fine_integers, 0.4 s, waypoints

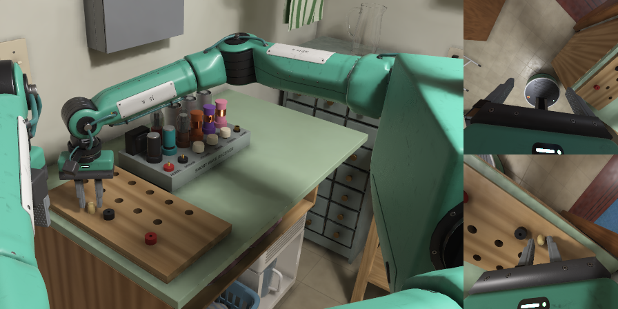R 710 -255 953, 0 0 -100, 96 29 0, 26. L 623 136 1165, 0 0 -100, 0 -100 0, 110. Base. Camera 310 555 1572, 9 -87 -49, -99 -14 6
71022,-25501,95278,-18690,-25221,42,2620,62259,13567,116461,-31408,-6,27,11000,0,0,0

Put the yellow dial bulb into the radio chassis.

70990,-25550,94157,-18697,-25233,30,2620,62244,13586,116467,-31410,-6,11,11000,-1,1,0
